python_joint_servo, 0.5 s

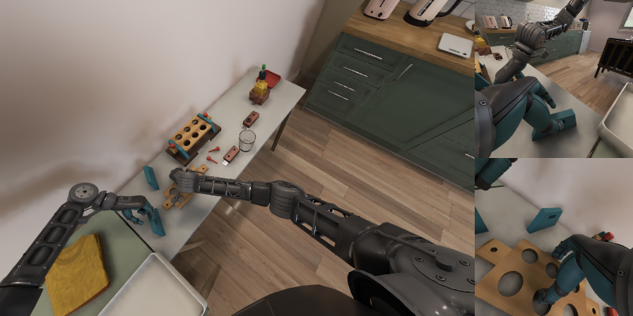R joints 38 -3 -66 65 11 -54 38, 529 144 890, 0 0 -100, 88 47 0, 83, tips 15 -2 125, 24 95 125, 6 96 125, -10 40 66. L joints 43 54 -63 77 114 -87 -62, 403 298 968, -57 -5 -82, -9 100 1, 18, tips 15 -23 125, 15 -69 125, 6 -44 75, -10 -41 66. Torso joints 513. Base. Camera 216 -23 1655, 40 -16 -90, -38 -92 0
right.servo_j([0.657, -0.044, -1.152, 1.138, 0.200, -0.950, 0.664])
right.gripper.move(0.083)
right.move_thumb(0.015, -0.002, 0.125)
right.move_index(0.024, 0.095, 0.125)
right.move_middle(0.006, 0.096, 0.125)
right.move_ring(-0.010, 0.040, 0.066)
left.servo_j([0.751, 0.945, -1.094, 1.335, 1.998, -1.522, -1.090])
left.gripper.move(0.018)
left.move_thumb(0.015, -0.023, 0.125)
left.move_index(0.015, -0.069, 0.125)
left.move_middle(0.006, -0.044, 0.075)
left.move_ring(-0.010, -0.041, 0.066)
torso.move(0.513)
base.move(0.000, 0.000, 0.000)

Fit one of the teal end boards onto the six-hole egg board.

right.servo_j([0.690, -0.035, -1.214, 1.110, 0.231, -0.917, 0.710])
right.move_thumb(0.015, -0.002, 0.124)
right.move_ring(-0.010, 0.040, 0.067)
left.servo_j([0.720, 0.920, -1.103, 1.302, 1.990, -1.478, -1.108])
left.move_thumb(0.015, -0.024, 0.125)
left.move_index(0.014, -0.069, 0.126)
